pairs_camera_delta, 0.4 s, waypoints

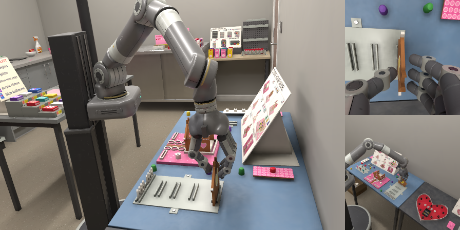R 125 150 840, 18 93 31, 94 -8 -32, 20, tips 0 -22 176, 30 20 178, 0 21 178, -30 21 178. Base. Camera 546, -9 -93 -34

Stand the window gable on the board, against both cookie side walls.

position x=+0 y=+1 z=+0 grip=-10 thumb thumb_x=+0 thumb_y=+4 thumb_z=+0 index index_x=+0 index_y=-5 index_z=+0 middle middle_x=+0 middle_y=-5 middle_z=+0 ring ring_x=+0 ring_y=-5 ring_z=+0 | base forward=+0 left=+0 turn_left=+0.0
